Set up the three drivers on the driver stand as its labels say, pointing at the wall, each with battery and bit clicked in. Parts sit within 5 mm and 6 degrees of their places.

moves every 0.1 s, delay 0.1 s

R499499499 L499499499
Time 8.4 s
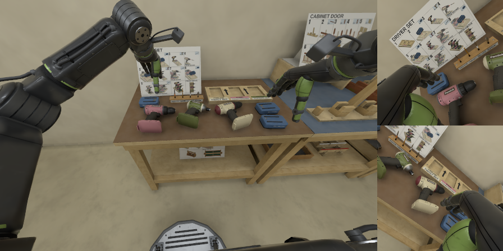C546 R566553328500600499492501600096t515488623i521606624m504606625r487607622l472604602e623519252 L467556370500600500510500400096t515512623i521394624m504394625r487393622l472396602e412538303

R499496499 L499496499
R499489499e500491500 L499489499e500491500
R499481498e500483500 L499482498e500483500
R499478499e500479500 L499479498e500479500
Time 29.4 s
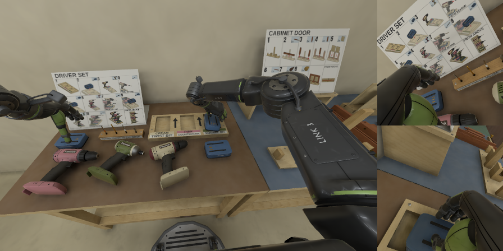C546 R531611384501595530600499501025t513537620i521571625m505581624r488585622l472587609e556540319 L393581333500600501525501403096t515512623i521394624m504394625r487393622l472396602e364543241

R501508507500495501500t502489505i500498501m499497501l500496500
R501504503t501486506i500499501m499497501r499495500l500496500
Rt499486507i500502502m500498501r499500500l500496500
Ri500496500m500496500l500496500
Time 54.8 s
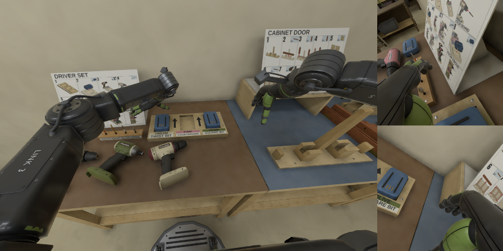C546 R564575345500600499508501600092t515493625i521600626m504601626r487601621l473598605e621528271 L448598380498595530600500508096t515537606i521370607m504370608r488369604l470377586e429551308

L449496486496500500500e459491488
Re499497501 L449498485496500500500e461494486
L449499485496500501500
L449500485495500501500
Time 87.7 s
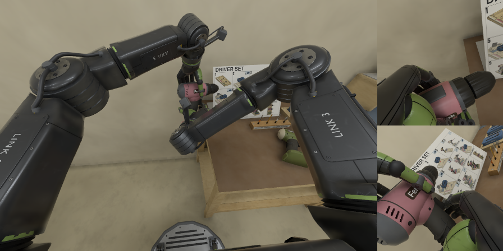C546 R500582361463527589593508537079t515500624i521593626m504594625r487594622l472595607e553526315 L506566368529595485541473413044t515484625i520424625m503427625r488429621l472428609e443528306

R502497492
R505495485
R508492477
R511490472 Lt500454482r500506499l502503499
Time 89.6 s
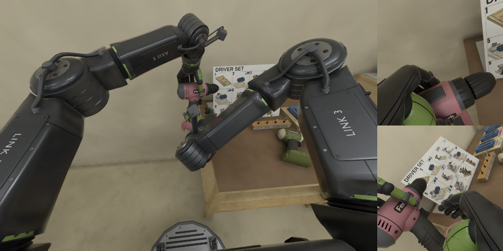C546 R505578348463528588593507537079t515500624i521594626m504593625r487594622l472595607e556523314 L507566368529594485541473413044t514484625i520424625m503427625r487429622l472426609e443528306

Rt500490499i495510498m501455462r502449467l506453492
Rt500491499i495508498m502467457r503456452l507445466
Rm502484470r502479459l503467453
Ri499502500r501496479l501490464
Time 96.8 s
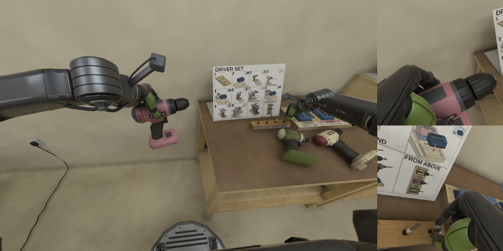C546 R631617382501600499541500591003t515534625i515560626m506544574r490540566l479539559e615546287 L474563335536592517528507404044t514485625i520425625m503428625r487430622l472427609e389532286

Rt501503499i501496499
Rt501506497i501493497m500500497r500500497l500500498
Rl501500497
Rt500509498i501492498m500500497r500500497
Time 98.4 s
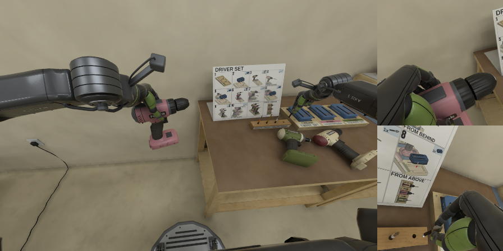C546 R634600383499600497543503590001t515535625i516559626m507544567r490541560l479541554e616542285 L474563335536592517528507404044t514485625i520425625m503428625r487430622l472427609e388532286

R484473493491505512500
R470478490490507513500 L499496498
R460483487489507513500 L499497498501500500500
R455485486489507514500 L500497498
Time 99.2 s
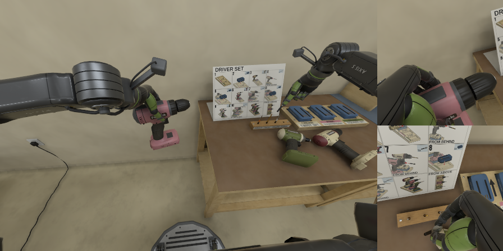C546 R606584374460587473550546574001t515535625i516559626m507544567r490541560l479541554e610534291 L474564335536591518527508404044t514485625i520425625m503428625r487430622l472428609e389533286

R454487486489507514500
R455487486489507514500
R455487485489507514500
R455487485489507514500
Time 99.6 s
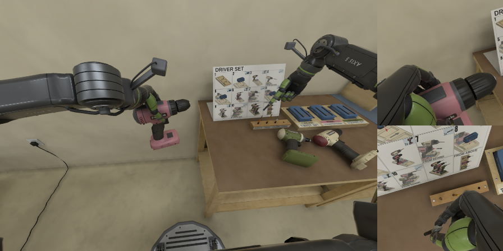C546 R586578368440572465545567559001t515535625i516559626m507544567r490541560l479541554e608532292 L474564335537591518527508404044t514485625i520425625m503428625r487430622l472428609e389533286

R455488485489507514500
R454488486489507514500
R454488485489507514500e497498504
R455488485489506514500 Lt503452482r501507498
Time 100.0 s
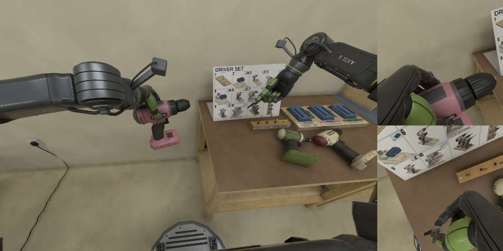C546 R566573362423552462535583542001t515535625i516559626m507544567r490541560l479541554e608533293 L474564335537591518527508404044t514485625i520425625m503428625r487430622l472428609e389533286

R455487485489507514500
R454488485489507514500
R454488485489507514500
R454488485490507513500
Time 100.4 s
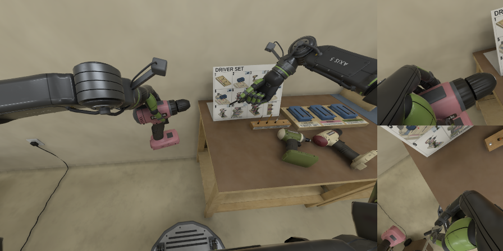C546 R543566355410526465519596522001t515535625i516559626m507544567r490541560l479541554e608534293 L475564335537591518527508404044t514485625i520426625m503428625r487430622l472428609e389533286

R454488485491506512500e499502501
R454489485493505509500e496499504
R454492485496503506500e494496505
R460494487498502503500e493497506
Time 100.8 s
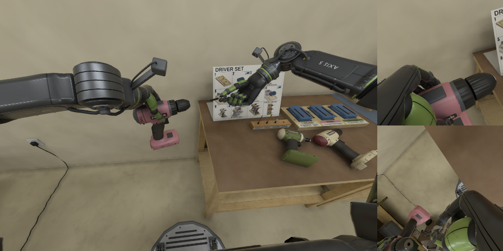C546 R526562350406511469508599511001t515535625i516559626m507544567r490541560l479541554e608534294 L475564335537591518527508404044t514485625i520426625m503428625r487430622l472428609e389533286

R472497490499501501500e493497506
R484499494t502508498r500501499e495500505
Re498501502
hold
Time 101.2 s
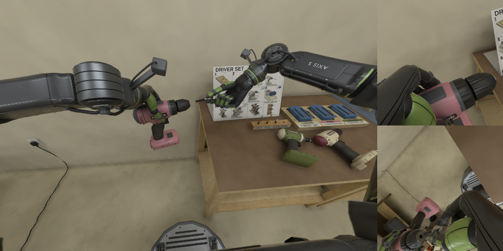C546 R515561347405509470506599510001t515535625i516559626m507544567r490541559l479541554e606533296 L475564335537591518527508404044t514485625i520426625m503428625r487430622l472428609e389533286

hold
R500499498
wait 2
R500500498
L500495498
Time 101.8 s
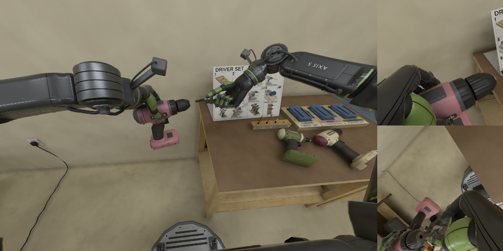C546 R515562347405509470506599510001t515535625i516559626m507544567r490542559l479541554e606533296 L475564335537591518527508404044t514485625i520426625m503428625r487430622l472428609e389533286

hold
hold
hold
B500499500
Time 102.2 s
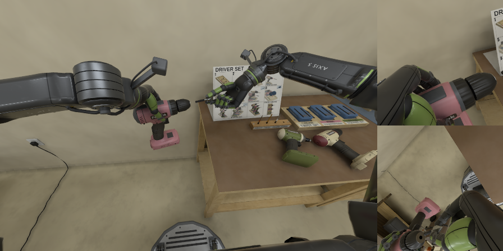C546 R515562347405509470506599510001t515535625i516559626m507544567r490542559l479541554e606533296 L475564335537591518527508404044t514485625i520426625m503428625r487430622l472428609e389533286

B500496500
B500492500
B500487500
B500483500
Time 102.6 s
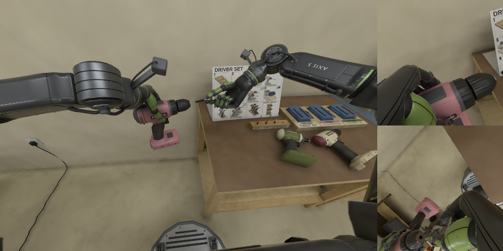C546 R515562347405509470506599510001t515535625i516559626m507544567r490542559l479541554e606533296 L475564335537591518527508404044t514485625i520426625m503428625r487430622l472428609e389533286

B500479500
B500475500
B500471501
Lt502452482 B500467501
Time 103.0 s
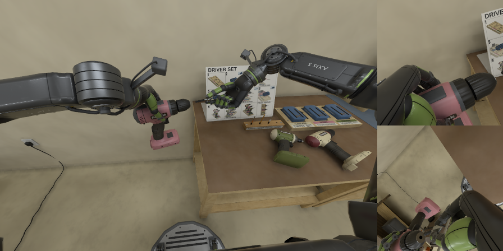C546 R515562347405509470506599510001t515535625i516559626m507544567r490542559l479541554e604533295 L475564335537591518527508404044t514485625i520426625m503428625r487430622l472428609e388533286

B500463500
B500459500
B500456500
B500453501
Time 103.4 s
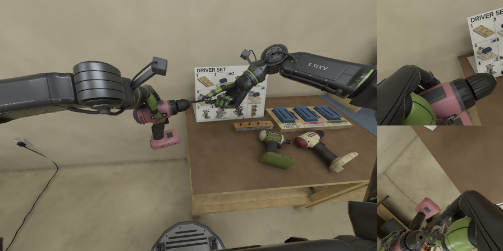C546 R515562347405509470506599510001t515535625i516559626m507544567r490542559l479541554e604533295 L475564335537591518527508404044t514485625i520426625m503428625r487430622l472428609e387533286

B500450501
B500447501
B500444500
B500441500
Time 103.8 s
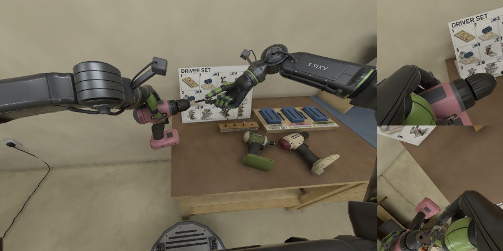C546 R515562347405509470506599510001t515535625i516559626m507544567r490542559l479541554e603533295 L475564335537591518527508404044t514485625i520426625m503428625r487430622l472428609e387533286

B500439501
B500438501
B500436501
B500434501
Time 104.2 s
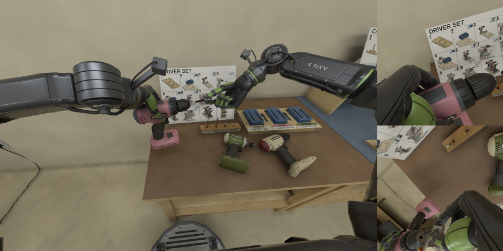C546 R515562347405509470506599510001t515535625i516559626m507544567r490542559l479541554e602533295 L475564335537591518527508404044t514485625i520426625m503428625r487430622l472428609e386533286

B500433501
B500432500
B500431500
B500432501
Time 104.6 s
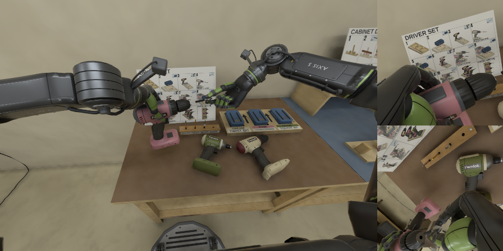C546 R515562347405509470506599510001t515535625i516559626m507544567r490542559l479541554e602533295 L475564335537591518527508404044t514485625i520426625m503428625r487430622l472428609e386533286

Rt500508497i501491497 B500432501
B500431501
B500432501
B500433501
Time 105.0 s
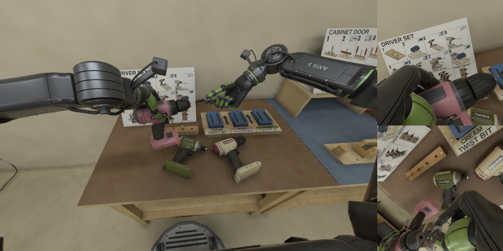C546 R515562347405509470506599510001t515535625i516558626m507544567r490542559l479541554e602533295 L475564335537591518527508404044t514485625i520426625m503428625r487430622l472428609e386533286

B499434500
B499435500
B500436501
B500438501
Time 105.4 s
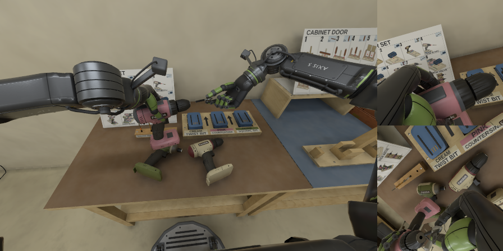C546 R515562347405509470506599510001t515535625i516558626m507544567r490542559l479541554e602533295 L475564335537591518527508404044t514485625i520426625m503428625r487430622l472428609e386533286

B500440501
B500443500
B500445500
B500448501
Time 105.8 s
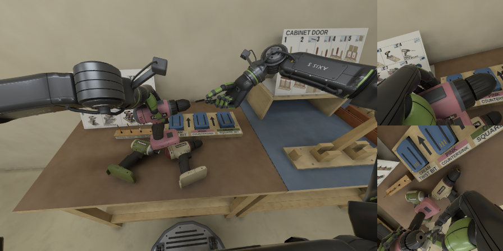C546 R515562347405509470506599510001t515535625i516558626m507544567r490542559l479541554e602533295 L475564335536591518527508404044t514485625i520426625m503428625r487430622l472428609e386533286

B500451501
B500455500
B500457500
B500461501
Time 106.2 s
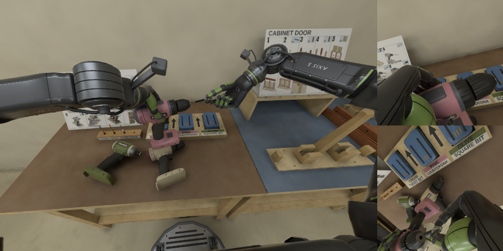C546 R515562347405509470506599510001t515535625i516558626m507544567r490542559l479541554e603533295 L475564335537591518527508404044t514485625i520426625m503428625r487430622l472428609e386533286

B500465501
B500468500
B500472500
B500476500
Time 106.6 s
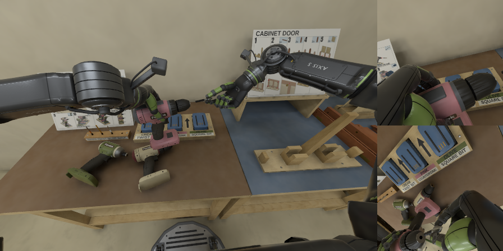C546 R515562347405509470506599510001t515535625i516558626m507544567r490542559l479541554e604533295 L475564335537591518527508404044t514485625i520426625m503428625r487430622l472428609e387533286

B500481500
B500485500
B500489501
B500493501
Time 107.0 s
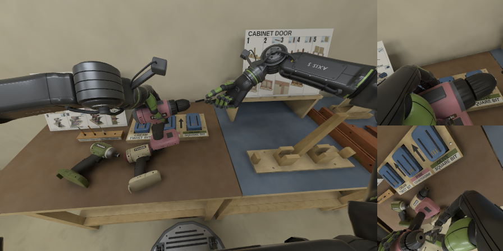C546 R515562347405509470506599510001t515535625i516558626m507544567r490542559l479541554e604533296 L474564335536591518527508404044t514485625i520426625m503428625r487430622l472428609e388533286

hold
hold
hold
hold
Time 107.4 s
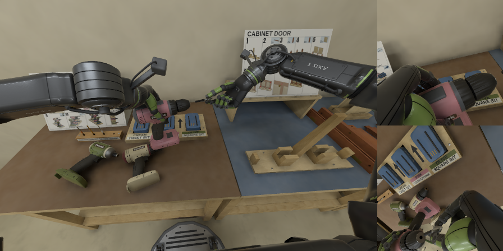C546 R515562347405509470506599510001t515535625i516558626m507544567r490542559l479541554e605533296 L475564335537591518527508404044t514485625i520426625m503428625r487430622l472428609e389533286

hold
hold
R498499497
R495499496500500499500
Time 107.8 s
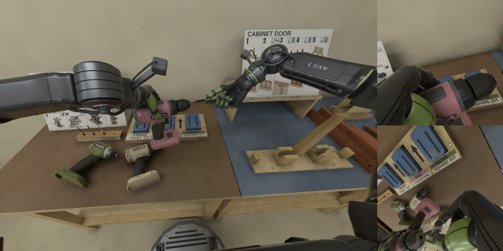C546 R515562347405509470506599510001t515535625i516558626m507544567r490542559l479541554e605533296 L475564335537591518527508404044t514485625i520426625m503428625r487430622l472428609e389533286

R492498495501499498500
R490498494
R491499495
R494499496500500499500
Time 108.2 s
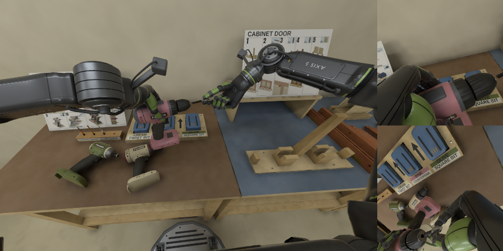C546 R512562345405511469508599511001t515535625i516558626m507544567r490542559l479541554e605532296 L475564335537591518527508404044t514485625i520426625m503428625r487430622l472428609e389533286

R497499497
hold
hold
R498498498
R497497498
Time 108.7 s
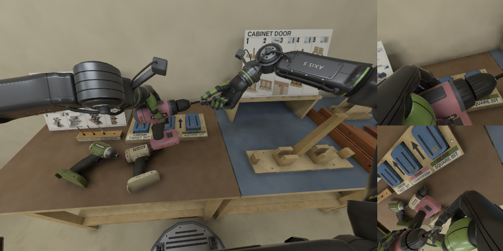C546 R511562345406511469509599511001t515535625i516558626m507544567r490542559l479541554e604532297 L475564335537591518527508404044t514485625i520426625m503428625r487430622l472428609e389533286

R496498497
R495499497
hold
hold
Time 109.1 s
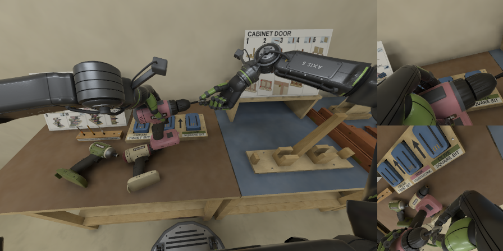C546 R509562344406511469508599510001t515535625i516558626m507544567r490542559l479541554e603532297 L475564335537591518527508404044t514485625i520426625m503428625r487430622l472428609e389533286

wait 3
R500498499
hold
R500498498t501508498
hold
hold
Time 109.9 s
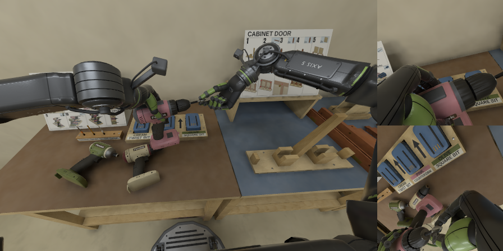C546 R509562344406511469508599510002t515535625i516558626m507544567r490542559l479541554e603532297 L475564335537591518527508404044t514485625i520426625m503428625r487430622l472428609e389533286

R498499498
R496499497
R494499497
R494499497
